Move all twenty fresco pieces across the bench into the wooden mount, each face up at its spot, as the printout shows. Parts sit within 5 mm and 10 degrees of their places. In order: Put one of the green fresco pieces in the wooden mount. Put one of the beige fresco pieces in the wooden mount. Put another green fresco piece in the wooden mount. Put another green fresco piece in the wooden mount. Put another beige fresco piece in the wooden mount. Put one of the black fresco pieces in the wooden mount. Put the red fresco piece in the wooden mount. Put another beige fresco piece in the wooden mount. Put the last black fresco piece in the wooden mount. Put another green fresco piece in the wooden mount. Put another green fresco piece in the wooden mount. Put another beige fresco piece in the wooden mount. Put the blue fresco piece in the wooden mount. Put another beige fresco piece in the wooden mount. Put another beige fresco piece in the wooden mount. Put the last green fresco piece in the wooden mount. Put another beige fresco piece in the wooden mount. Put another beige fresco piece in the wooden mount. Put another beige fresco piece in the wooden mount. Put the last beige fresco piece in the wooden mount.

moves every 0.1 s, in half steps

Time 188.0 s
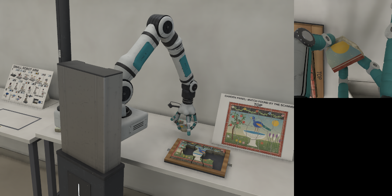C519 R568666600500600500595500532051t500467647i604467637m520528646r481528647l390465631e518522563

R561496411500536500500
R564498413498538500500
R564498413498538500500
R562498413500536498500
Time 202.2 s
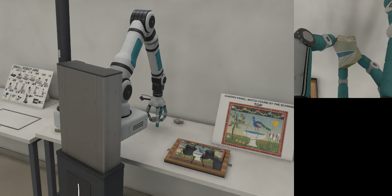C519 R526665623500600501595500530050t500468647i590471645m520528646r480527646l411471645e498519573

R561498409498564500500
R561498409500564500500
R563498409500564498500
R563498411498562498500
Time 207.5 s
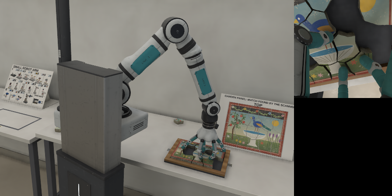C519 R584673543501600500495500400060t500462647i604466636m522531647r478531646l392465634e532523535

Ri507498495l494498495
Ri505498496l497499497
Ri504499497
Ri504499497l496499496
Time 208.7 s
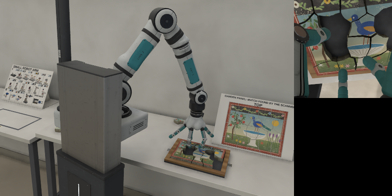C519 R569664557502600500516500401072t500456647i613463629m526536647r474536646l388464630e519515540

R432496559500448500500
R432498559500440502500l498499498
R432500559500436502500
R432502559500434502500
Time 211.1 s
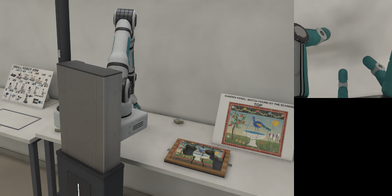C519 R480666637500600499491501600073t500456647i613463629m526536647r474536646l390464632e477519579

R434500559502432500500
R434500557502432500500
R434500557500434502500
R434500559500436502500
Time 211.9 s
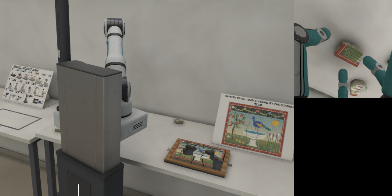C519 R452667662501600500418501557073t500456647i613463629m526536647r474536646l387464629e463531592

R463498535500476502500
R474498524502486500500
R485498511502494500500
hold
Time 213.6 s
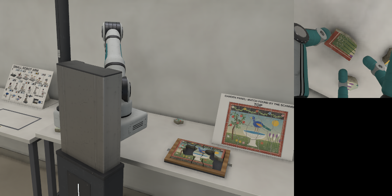C519 R447671667500600500414500551073t500456647i613463629m526536647r474536646l387464629e460536595

R502544498500506502500
R500538498
R500524498
R500512496
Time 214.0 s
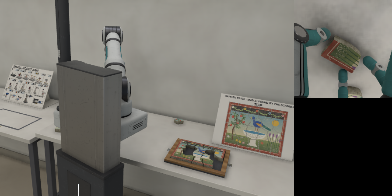C519 R447679667499600499415500553073t500456647i613463629m526536647r474536646l387464629e460541599

hold
hold
hold
R502496500t500504500m497497500r502497500
Rt500506500m497496500r503496500
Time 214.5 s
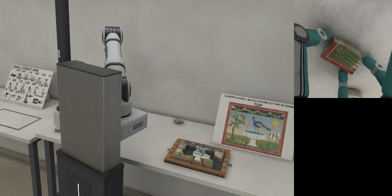C519 R447679667499600500415500553069t500458647i613463629m525535647r475535646l387464629e460541599

Rm497496500
R500496498t500506500m497495500r503496500
Rt500506500m497495500r503496500
Rt500506500m497495500r503496500
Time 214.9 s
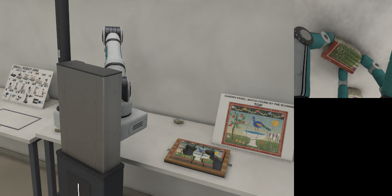C519 R447679667500600500415500553059t500464648i613463629m523531647r478531647l387464629e460541599

Rt500502499m498498499r501499500
Rt500506498i498500501m497496498r502497499l502500502
Rt500509496i495501504m495493497r504495498l506502505
Rt500510496i494502505m494493497r505494497
Rt500510496i494502505m494492497r506494497l506502505
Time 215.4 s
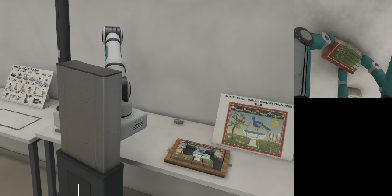C519 R447679667499600500415500553057t500465646i608465633m522531647r478530646l392465633e460541599

Ri494502505l506502505
Rt500509497i494502505m493491497l506502505
Ri494502504l506502504
Ri502500498l498499498
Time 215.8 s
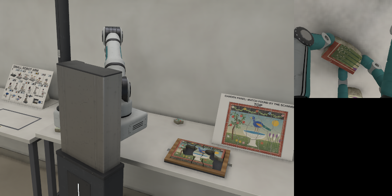C519 R447679667500600500415500553057t500465646i601467639m522531647r478529646l399467639e460541599

Ri502500498m495494498l498499498
Ri502499498l498499498
Ri503499498l498499498
Ri503499497r505495498l497499498
Rl496499497
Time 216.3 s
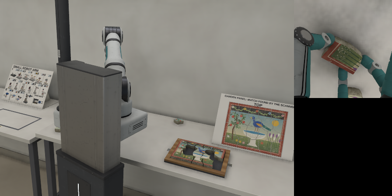C519 R447679667499600500415500553057t500466646i605466635m523531647r478529646l395466635e460541599

Ri502499498m496495498
hold
hold
hold
R502476498
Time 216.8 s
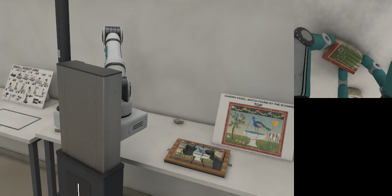C519 R447679667499600500415500553057t500466646i607465633m523532647r478529646l393465633e460541599

R504452496
R513444485
R528450470502502498500
R550462450500506498500
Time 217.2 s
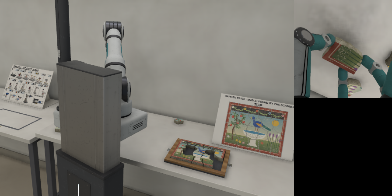C519 R450669665500600500415500553057t500467646i607465633m523532647r478529646l393465633e462533594

R569472433500510500500
R577484424500514500500
R577490424500518500500
R577494424500522500500
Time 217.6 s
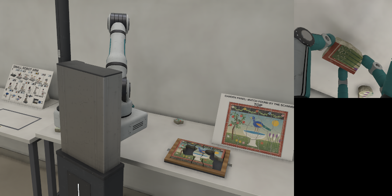C519 R466666650500600501421500561057t500467646i607465633m523532647r478529646l393465633e470523585

R578496422500524500500
R578498422498526500500
R576498422498528500500
R577498424500528498500
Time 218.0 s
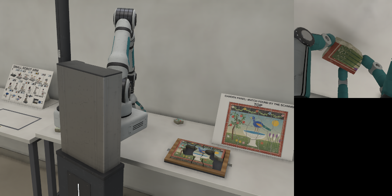C519 R483665633499600500435499576057t500467646i607465633m523532647r478529646l393465633e478517577

R578498424500528498500
R578498422498528500500
R578498422498528500500
R577498424500528498500
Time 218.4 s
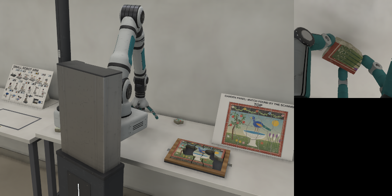C519 R501665617499600500452499588057t500467646i607465633m523532647r478529646l393465633e487514570

R577496424500530498500
R577496424500530498500
R578498424500528498500
R578500422498528500500
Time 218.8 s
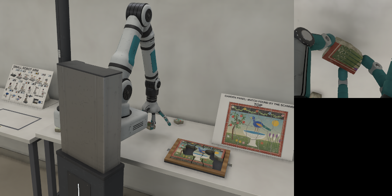C519 R518665601500600501473499596057t500467646i607465633m523532647r478529646l393465633e495511562

R578498422498528500500
R578498424500528498500
R578498424500528498500
R578498424498528498500
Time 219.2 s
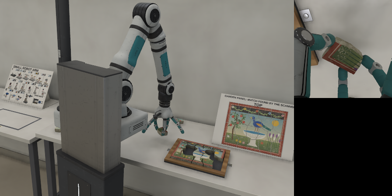C519 R535665585499600501494499600057t500467646i607465633m523532647r478529646l393465633e503511554

R578498424498528498500
R578498424500530498500
R580498424500530500500
R580498424498528500500
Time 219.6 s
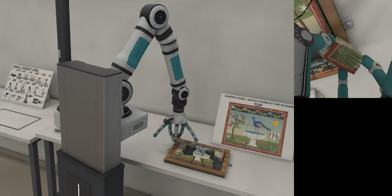C519 R552665568499600501516499599057t500467646i607465633m523532647r478529646l393465633e511512546

R578498424498528498500
R578498424498528498500
R578498424498528500500
R580498424498528500500
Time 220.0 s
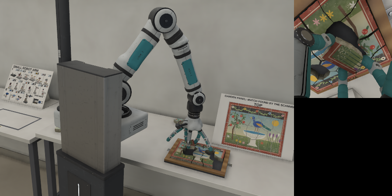C519 R569665552499600501537500593057t500467646i607465633m523532647r478529646l393465633e520515538

R578500424500528498500
R578500424500526498500
R577502426498522498500
R569506433498518500500
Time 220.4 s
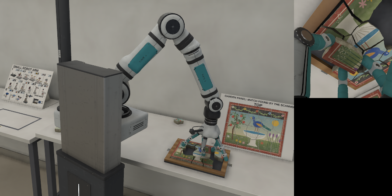C519 R586666536499600501554500584057t500467646i607465633m523532647r478529646l393465633e528520530

R560510441498514500500
R541514459500508498500
R522518476500504498500
R509510489
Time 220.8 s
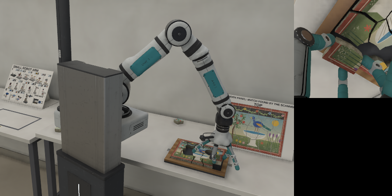C519 R596669526499600501560500580057t500467646i607465633m523532647r478529646l393465633e535525526

hold
R498498500
hold
hold
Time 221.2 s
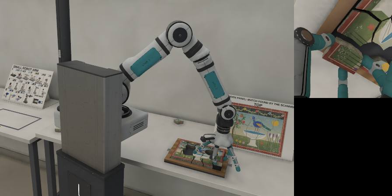C519 R597670526499600501560500580057t500467646i607465633m523532647r478529646l393465633e535526525

hold
R496496500
R494496502
R496498502
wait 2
